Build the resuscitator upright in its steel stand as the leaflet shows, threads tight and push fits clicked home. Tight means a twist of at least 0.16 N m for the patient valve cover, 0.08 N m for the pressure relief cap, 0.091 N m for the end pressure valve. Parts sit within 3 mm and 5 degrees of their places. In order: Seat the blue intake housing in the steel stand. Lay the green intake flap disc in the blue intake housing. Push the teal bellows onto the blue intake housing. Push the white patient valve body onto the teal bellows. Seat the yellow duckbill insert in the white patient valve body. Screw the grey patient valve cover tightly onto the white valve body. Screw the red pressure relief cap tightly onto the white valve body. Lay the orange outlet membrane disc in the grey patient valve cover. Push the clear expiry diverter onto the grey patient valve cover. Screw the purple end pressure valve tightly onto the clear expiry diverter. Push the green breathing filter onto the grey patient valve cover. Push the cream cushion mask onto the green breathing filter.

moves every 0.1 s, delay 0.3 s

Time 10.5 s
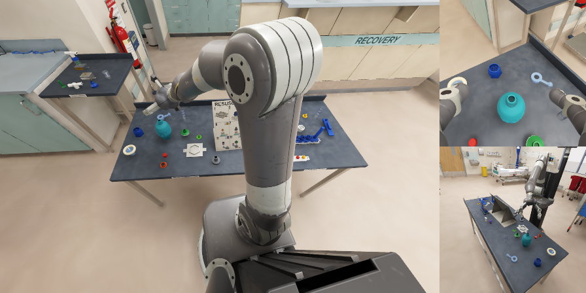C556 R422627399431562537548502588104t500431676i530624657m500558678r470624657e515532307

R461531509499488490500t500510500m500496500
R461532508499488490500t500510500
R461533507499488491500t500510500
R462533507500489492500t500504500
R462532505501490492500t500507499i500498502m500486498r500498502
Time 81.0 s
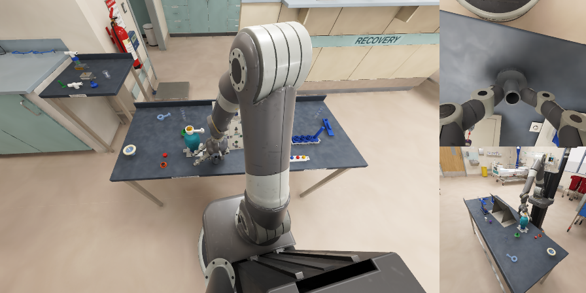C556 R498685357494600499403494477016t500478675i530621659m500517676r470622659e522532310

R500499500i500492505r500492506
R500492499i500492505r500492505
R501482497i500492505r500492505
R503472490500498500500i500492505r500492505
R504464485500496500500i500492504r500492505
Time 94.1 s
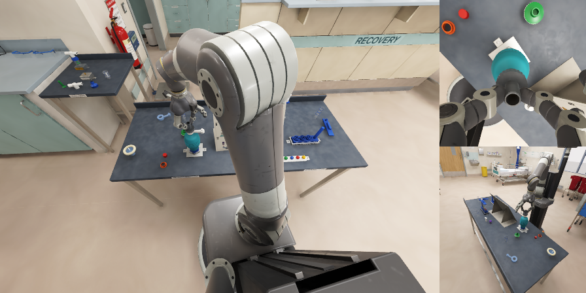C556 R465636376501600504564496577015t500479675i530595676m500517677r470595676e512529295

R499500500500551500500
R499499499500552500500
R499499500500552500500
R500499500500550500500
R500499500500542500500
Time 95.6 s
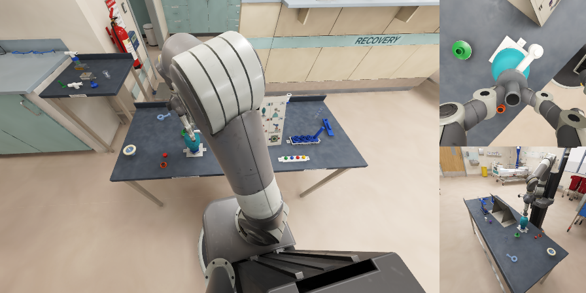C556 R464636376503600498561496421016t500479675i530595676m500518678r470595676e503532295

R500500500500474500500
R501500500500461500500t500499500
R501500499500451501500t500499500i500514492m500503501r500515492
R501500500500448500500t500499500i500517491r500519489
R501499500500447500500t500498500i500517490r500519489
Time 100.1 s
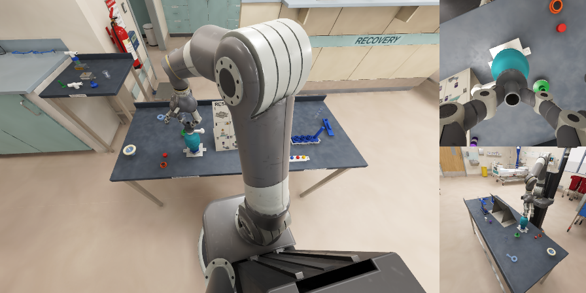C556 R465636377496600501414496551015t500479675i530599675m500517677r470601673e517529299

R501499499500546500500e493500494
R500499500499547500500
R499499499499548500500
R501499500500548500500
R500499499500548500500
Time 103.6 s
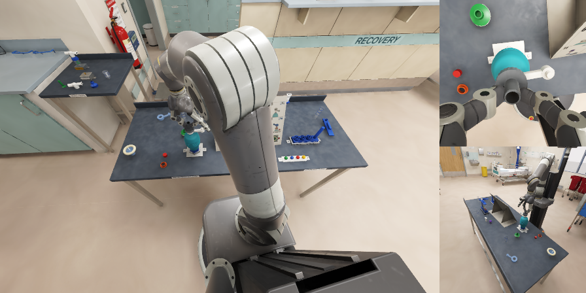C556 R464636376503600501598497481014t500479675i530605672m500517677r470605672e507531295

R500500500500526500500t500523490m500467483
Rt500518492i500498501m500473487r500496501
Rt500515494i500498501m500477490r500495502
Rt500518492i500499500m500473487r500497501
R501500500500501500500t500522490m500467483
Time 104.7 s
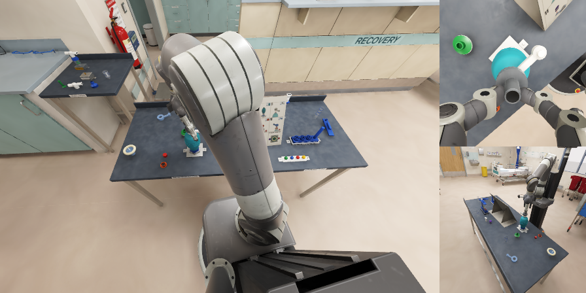C556 R464636376503600499568497427014t500480675i530597676m500517677r470594677e503532294

Rt500508497m500487495
Rt500499500m500501500
Rt500498500m500502500
Rt500497500m500502500
Rt500496500m500503500
Rt500493500i500514493m500507500r500514493
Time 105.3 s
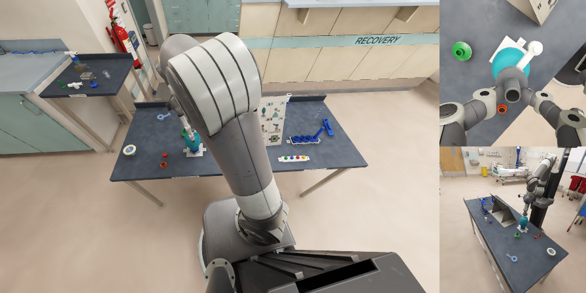C556 R464636376503600498560497420019t500477675i530595676m500520678r470594677e502532294

Rt500495500i500517491r500517491
Ri500516490r500517490
Ri500515490r500514490
Ri500513490r500512491
Rt500500501i500510492r500510492
Rr500506494
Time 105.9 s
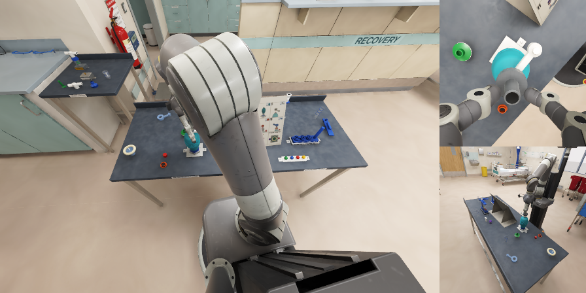C556 R464636376503600498560497420032t500471675i530612667m500526678r470612667e502532294

Rr500503497
Rr500503497
R500500500500498500500t500502500i500501499m500498501r500504497
R501500500500486500500t500505499i500499500m500495499r500503497
R501500500500471500500t500501500i500501499m500499501
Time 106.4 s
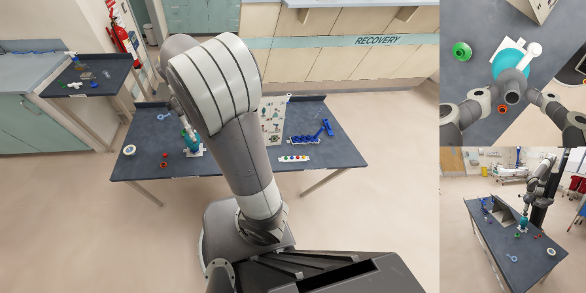C556 R464636376503600498560497420032t500471676i530624658m500527678r470621660e502532294

R501500500500464500500i500501499r500501499
R500500500500464500500t500503500m500498500r500501499
R500500500500477500500t500505500m500494500
Rt500505500
Rt500505500m500495500
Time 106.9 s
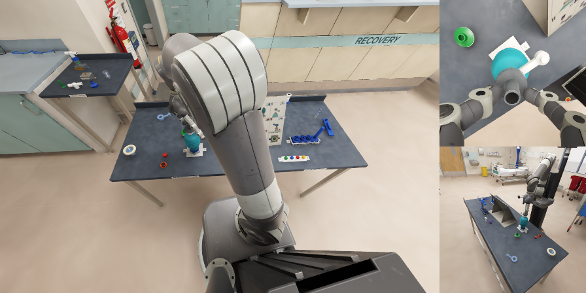C556 R464636376504600499585497448028t500473676i530625657m500525678r470624658e504531295

Rt500505498i500499501m500492497
Rt500517493i500496504m500474488r500495505
R500500500500500500500t500527487i500493506m500460477r500493506
Rt500527487i500492506m500460477r500493506
R500499500500502500500t500527487i500492506r500490508
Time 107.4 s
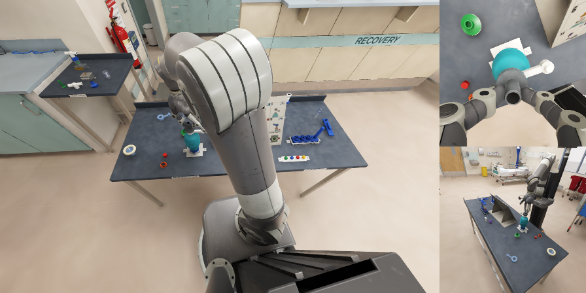C556 R464636376504600500594497466016t500479675i530624658m500518678r470624658e505531295

R500499500500519500500i500492506r500494505
R500499500500537500500i500492505m500461478r500495503
R500499500500529500500t500526488i500492505r500497502
R500499501500511500500t500524489i500492505m500463480r500496502
Ri500492505m500464481r500495503
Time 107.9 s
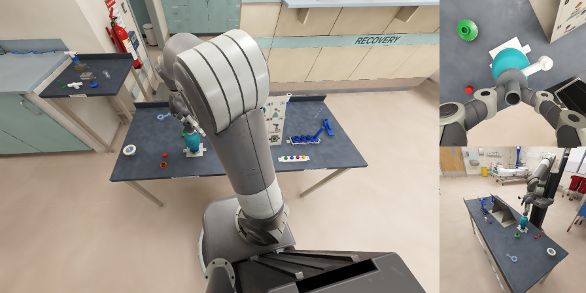C556 R464637376504600499581496441014t500480675i530611667m500517677r470610669e504531295

Ri500492505m500463480r500495503
R500499500500501501500i500492504r500495503
R500499500500505501500m500464481
R501499500500510500500t500523489m500465481
R500499500500513500500t500523490i500498501
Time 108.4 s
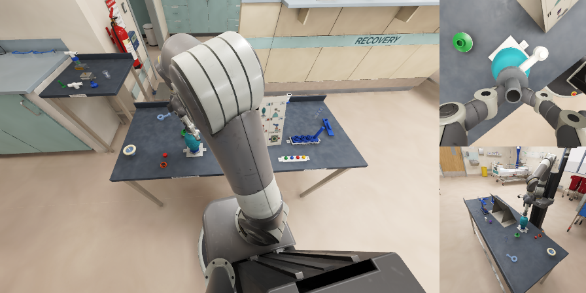C556 R464636376503600498574496433013t500481675i530599675m500517677r470603673e503532295

R500499500500513500500
R500499500500508500500
Rt500510495i500506497m500487494r500504497
Rt500499501i500517491m500502502r500512492
Rt500490503i500522486m500514505r500518488
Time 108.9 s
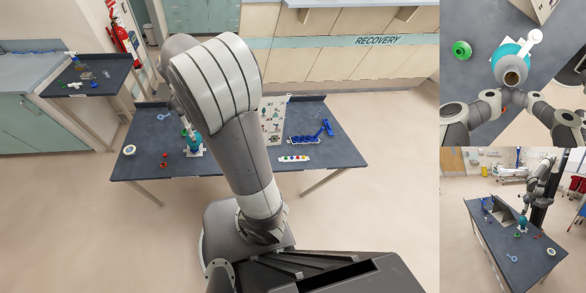C556 R464636376503600498560497420000t500488672i530595676m500505672r470601674e502532295

Rt500484503i500519487m500520505r500516489
Ri500513490r500511491
Ri500508494m500510502r500506495
Ri500504496r500504496
Ri500502498m500502500r500505496
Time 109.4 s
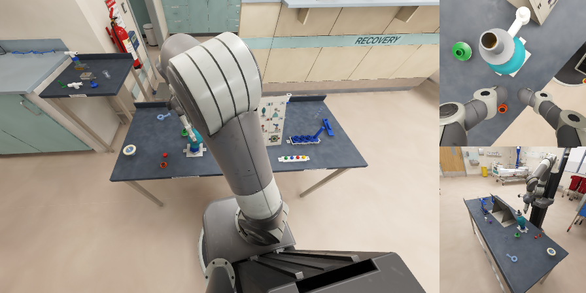C556 R464636376503600498560496420019t500477675i530618662m500520677r470620662e502532295

Rt500499500i500501499
Ri500503497m500501500
Ri500505496r500501499
hold
Ri500503497
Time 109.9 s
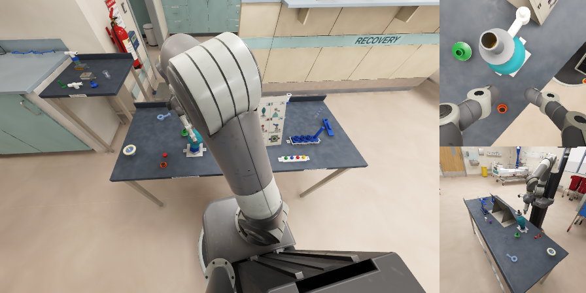C556 R464636376503600498560496420032t500471676i530622660m500526678r470625657e502532295

Rt500497500m500503500
Rt500493500m500507500
hold
hold
hold
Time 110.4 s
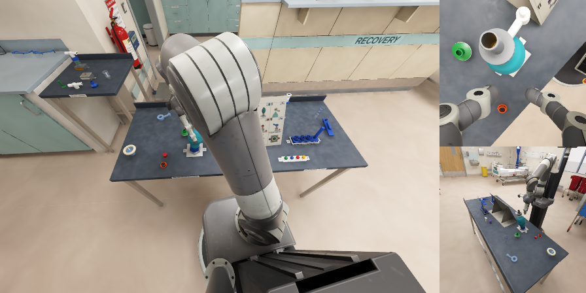C556 R464636376503600498560496420037t500469676i530625657m500529678r470625657e502532295

hold
hold
R502500502498497502500
R503500504495492504500
R505499508493489505500
R507499511492488506500
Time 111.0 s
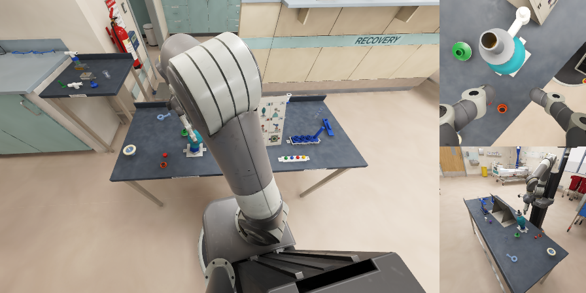C556 R464636377502600497562496422046t500464676i530625657m500533678r470625657e503532295

R509499514492488507500
R510499517492488507500
R510500518492489506500
R510502517493490506500
R510503516494492505500
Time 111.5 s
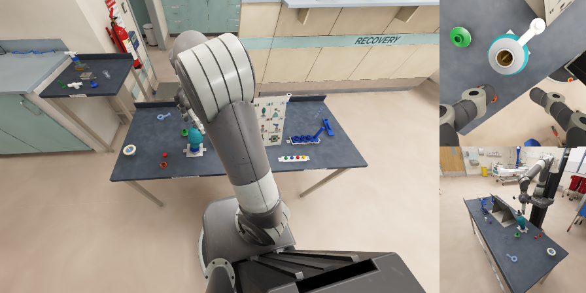C556 R468636383493598482578494438046t500464676i530625657m500533678r470625657e502536307

R509502514495494503500
R507502511497496502500
R505502508499497502500
R504501505
R502501503500500500500
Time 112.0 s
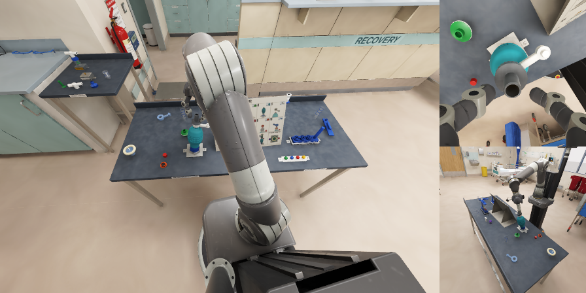C556 R473637390490595470587494451046t500464676i530625657m500533678r470625657e502543319

R501501501
hold
hold
hold
R499500500t500503500m500496500
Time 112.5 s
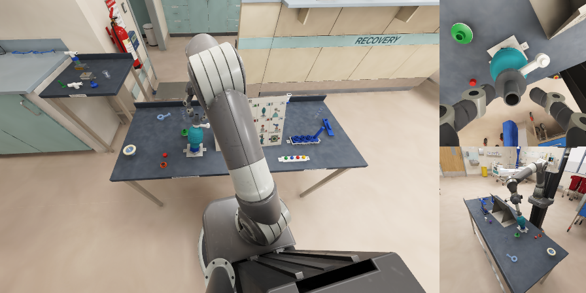C556 R474637392489595470587494452046t500464676i530625657m500533678r470625657e503544321

Rt500512500m500488500
R499500500t500512500m500488500
Rt500512500m500488500
Rt500503499i500499501m500496499r500499501
Rt500507498i500495504m500490497r500496504
Rt500502499i500499500m500496499r500499500
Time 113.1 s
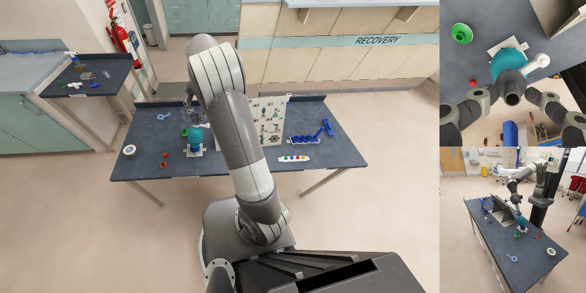C556 R474637392489595470587494452026t500474676i530625657m500523678r470625657e502544321

Rt500507498i500497503m500490497r500498502
Rt500511496i500494505m500483493r500494505
Rt500513496m500480492r500492506
R500499500i500492506r500492506
R499498499501500499500i500492506r500492506
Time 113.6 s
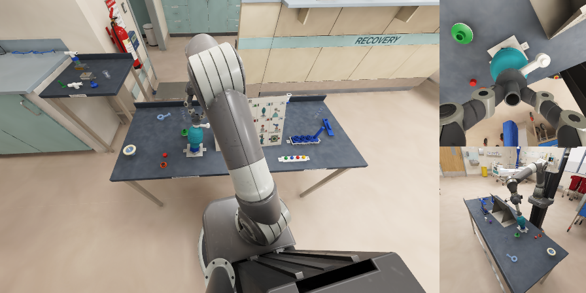C556 R474637392489595470587494452017t500478675i530622659m500518678r470623659e502544321

R498498497503500498500i500492505r500492505
R497497494504500498500i500492505r500492505
R496496491505500497500i500492505r500492505
R494496490506500496500t500512495i500492505r500492505
R493495489507500496500i500492505r500492504
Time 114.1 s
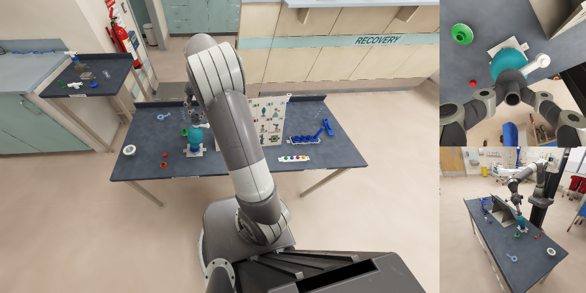C556 R473637391491596472587494452016t500479675i530609669m500518677r470609669e502542318

R493495488507500496500
R493495487506500496500r500496502
R493496488506500497500i500499500r500496502
R494497488506500497500
R494497489505500497500
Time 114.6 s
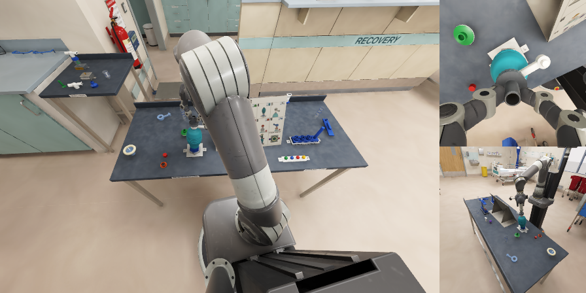C556 R470635386497599484587494451016t500479675i530599675m500518677r470598675e502536307

R493498489504500497500i500498501r500499500
R494499490504500497500
R495498491504500498500
R496498493503500499500
R497499495501500499500
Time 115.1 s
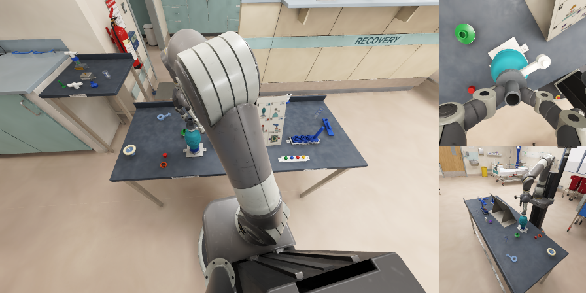C556 R466634379503600494587494450016t500479675i530597676m500518677r470594677e503533298

R498500497
R499499498
hold
R500499499
hold
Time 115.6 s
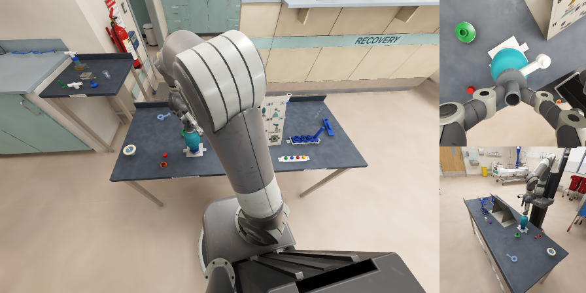C556 R464634377505600497586494450016t500479675i530596676m500518677r470594676e504532296

hold
R500500500
R500502500
R501503500
R501503500
R500503500
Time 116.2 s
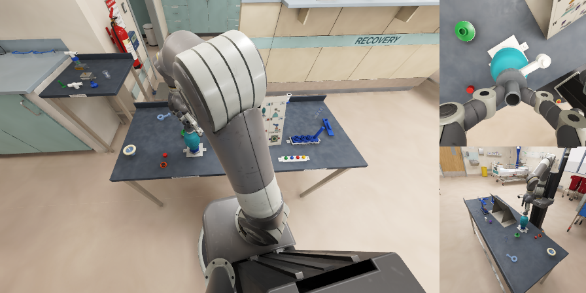C556 R464635376505600497587494450016t500479675i530596676m500518677r470594676e504532296

R500503500t500509497m500486495
Rt500503499m500495498
Rt500499500m500501500
Rt500498500m500502500
Rt500497500m500503500
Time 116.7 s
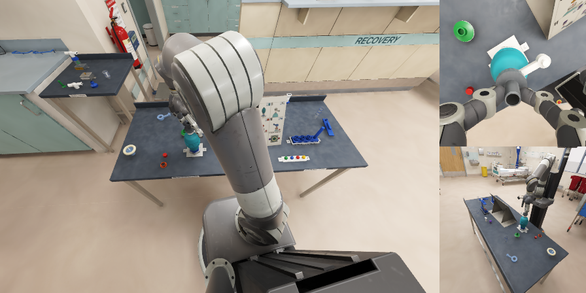C556 R464636376505600497587494450017t500478675i530596676m500519678r470594676e503532296

Rt500496500m500504500
Rt500492500i500514492m500508500r500514492
Rt500494500i500517490r500520489
Ri500516490r500520488
Ri500516489r500514491
Ri500513490r500511491
Rr500508494
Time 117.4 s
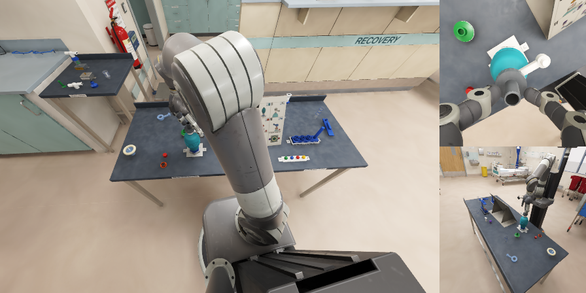C556 R464636376505600497587494450034t500470676i530609669m500527678r470610668e503532296

Ri500503497
Ri500504496
Rr500501499
Rt500495500m500505500
Rt500487500i500503497m500513500
Rt500487500m500513500
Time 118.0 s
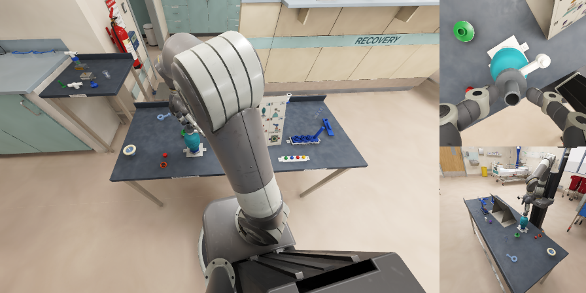C556 R464636376505600497587494450036t500469676i530621660m500528678r470624657e503532296

hold
Ri500503497
hold
R500501500501501500500i500503497
R500507500501504500500i500503497
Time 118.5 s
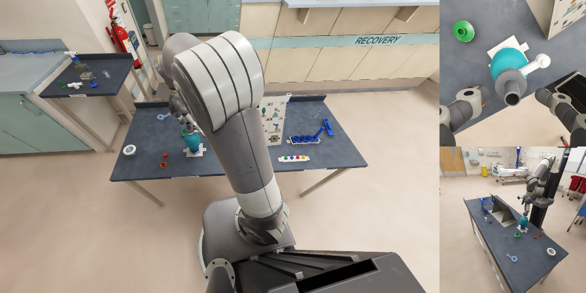C556 R464636376505600497587494450062t500456676i530620662m500542678r470625657e503532296

R500513500501507501500i500503497
R500516500501509501500i500506494
R501515500501509501500
R501509500
hold
hold
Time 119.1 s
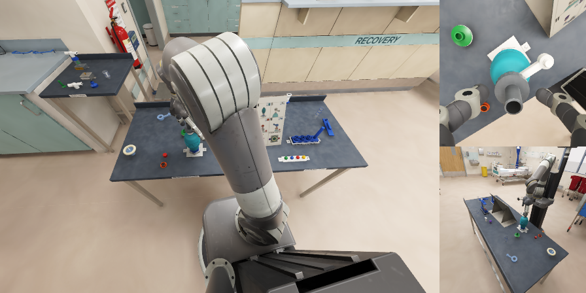C556 R464642376504600498580496441063t500456676i530618663m500542678r470625657e502533297

Rt500504500m500496500
Rt500511500m500488500
Rt500504500i500505495m500494499r500499501
Rt500502500i500506495m500498500r500499500
Rt500505500m500496500r500499500
Rt500505500r500501499
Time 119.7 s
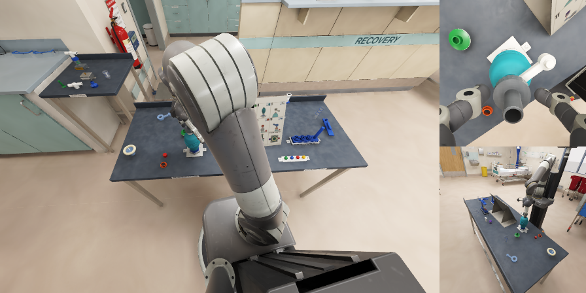C556 R465644376503600498579496439051t500461676i530619662m500535678r470625657e502533297

Rt500505500
Rt500504499i500500499m500493498r500499501
Rt500508498i500496503m500485496r500495505
Rt500513496i500493506m500479493r500493506
Ri500492506m500480494r500492506
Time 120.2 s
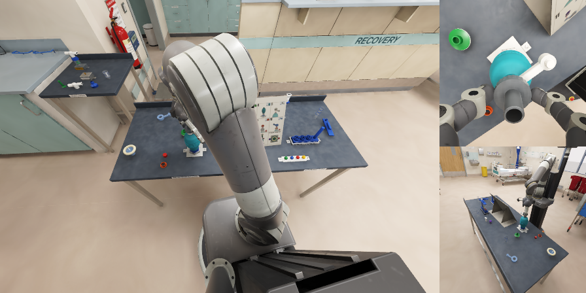C556 R464644376503600498579496439046t500464676i530624657m500534678r470625656e502533297

Rt500514496i500492506m500479494r500492506
Ri500492506r500492506
Ri500492505r500492505
Ri500492505r500492505
Ri500492505r500492505
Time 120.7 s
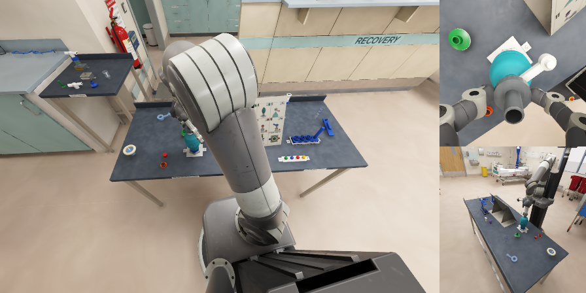C556 R465644376503600498579496439044t500465675i530614665m500532678r470615665e502533297

Ri500492505r500492505
R500499500500501500500i500492505r500492505
R500499500500504500500
R500499500500508500500
R500499500500509500500
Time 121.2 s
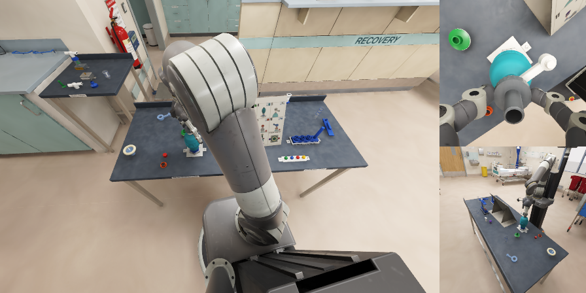C556 R465644376503600498579496439044t500465675i530602673m500532678r470602673e502533297

R500499500500508500500
R500499500500506500500
hold
hold
R500499500500500500500
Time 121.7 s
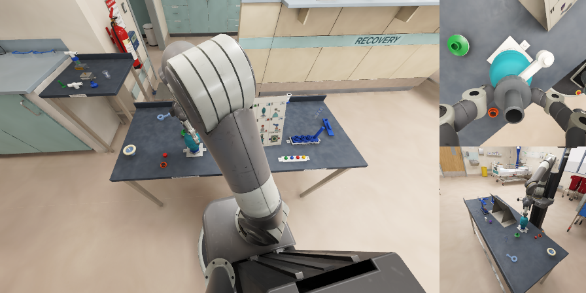C556 R464644376503600498570496429043t500465675i530598676m500532678r470598675e501533297

R500499500500499500500t500510498i500501499m500484496
Rt500503499i500500499m500494499
Rt500499500i500500501m500501500
Rt500498500i500500501m500502500
Rt500497500m500503500
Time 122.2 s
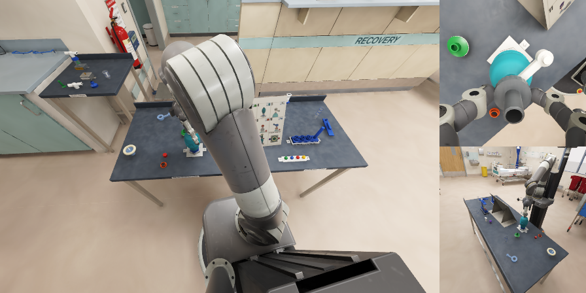C556 R464644376503600498571496429044t500465676i530598675m500532678r470598675e501533297

Rt500496500i500502499m500503500
Rt500494500i500509494m500506500r500513492
Ri500519488r500516490
Ri500523483r500516490
Ri500520485r500515489
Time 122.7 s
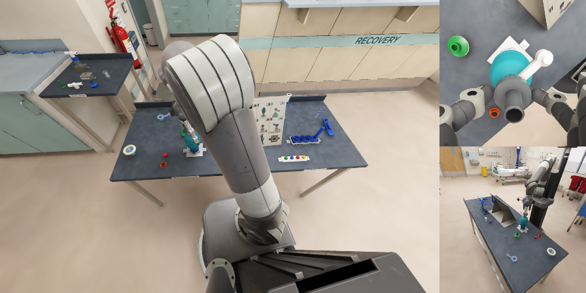C556 R464643377503600498570496429052t500461676i530597677m500536678r470599675e501533297

Rr500511491
hold
Ri500507494r500505496
Ri500503497
Ri500505496
